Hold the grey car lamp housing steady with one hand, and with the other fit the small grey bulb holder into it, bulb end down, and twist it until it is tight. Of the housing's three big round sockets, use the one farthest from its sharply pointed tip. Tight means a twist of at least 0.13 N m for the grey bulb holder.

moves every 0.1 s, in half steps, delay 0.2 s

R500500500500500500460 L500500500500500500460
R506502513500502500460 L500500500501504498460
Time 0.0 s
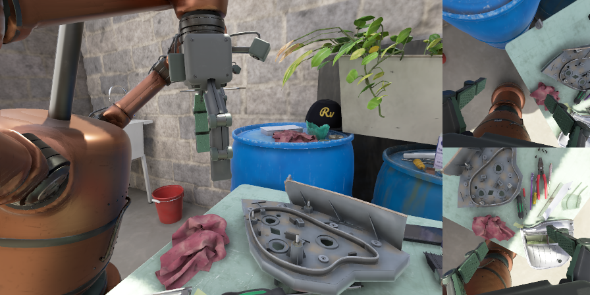C514 R493526336500600500524500403138e444494269 L494522438500600500523500403138e440473508

R518508532500504500460 L503500499500510496460
R536516561500510500460 L504502498502520489460
R553524587500516500460 L505502499502530485460
R567530607500520500460 L506502497502540480467
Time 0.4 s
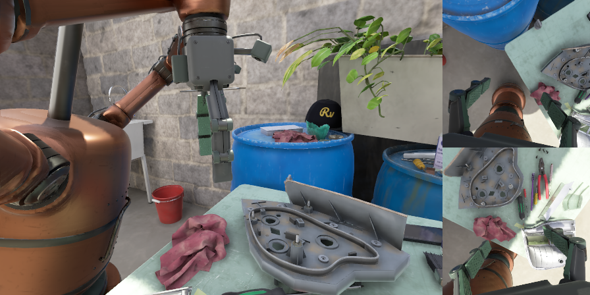C514 R494527339500600500522500403123e445493270 L494522438501600500520500402119e440473508

R573532620501524498460 L508502495501544479500
R577534625501524498460e582454593 L509502496500546477500
R578536627501524498460e581458599 L509502496497546477500
R578536627501524498466e579462607 L508502495495548476500
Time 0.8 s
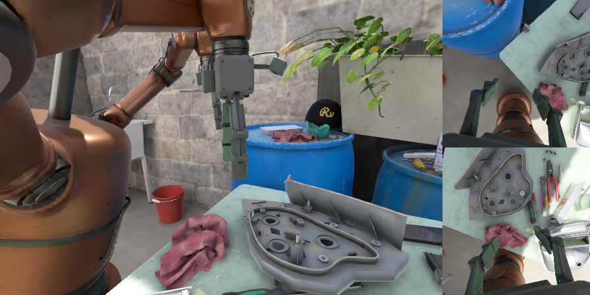C514 R504531355499600499512499401086e456487280 L496523437511599500500500400083e440474510

R578536627501524498500 L506502497494548478500
R578538627502524497500 L506500497494548478500
R580538628502524497500 L506502497493546477500e479522543
R580538628502524497500 L505500496490546478500
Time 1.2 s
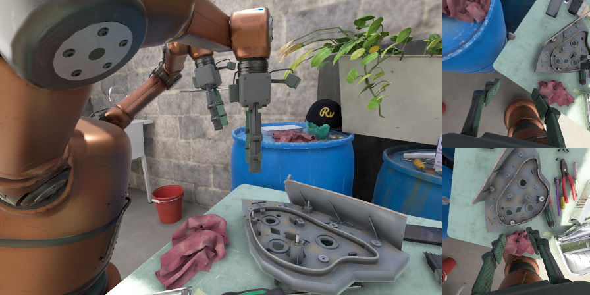C514 R516537374499600499499499400050e468480297 L497523437523597494475500403082e438477516

R578538627502526497500 L503502495489546479500
R578540627501526498500 L505500496489548479500
R578542627501526498500e552516635 L505500496488548481500
R578542627501524498500e547522641 L505500496485548482500
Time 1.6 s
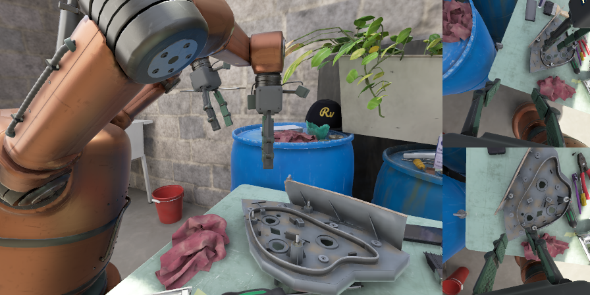C514 R528543394499600499486499401048e480479316 L498523436531594483451500413082e435481523

R578542627502524497500e542530645 L502500497484546484500
R576542626502524497500e536542647 L502500497482546483500
R577546622502524497500e531550653 L502500497481546484500
R572548614502524497500 L502500497483542485500
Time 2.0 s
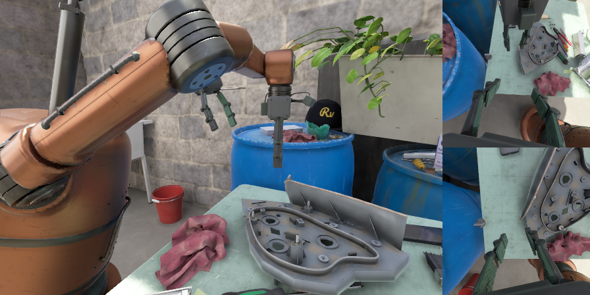C514 R540549414499600499473499404048e488482339 L499524435533589468431500428082e432488530

R566546604502524497500 L501498498487534490500
R556542591502524497500 L499498497490522494500
R547540574501522498500 L499498497495512497500
R534534553501516498500
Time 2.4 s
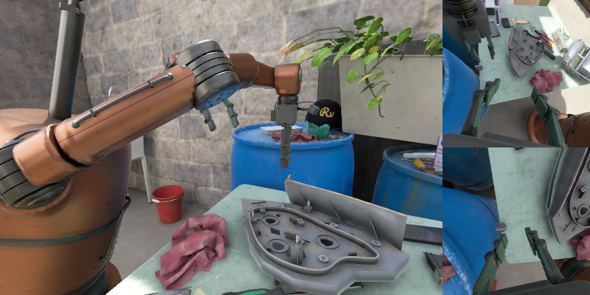C514 R551557432499600500460499408048e492491363 L499524435531583454417500445082e429494536

R523530537
R512520519 L498498499
R507512509499502497500
hold
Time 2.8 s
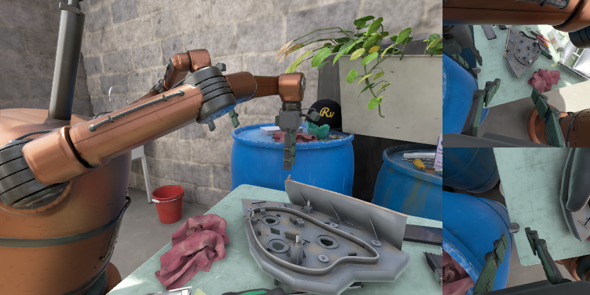C514 R556562440499600500453499412048e491500379 L499524435530582451415500448082e429496537

hold
hold
hold
hold
hold
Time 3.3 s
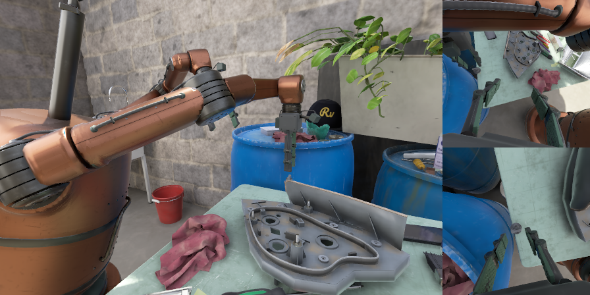C514 R557564441500600499452500412048e491502381 L499524435530582451415500448082e429496537

R498498499
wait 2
R498500499
R500518500
R500538500
R500556500
R500560500e508516486
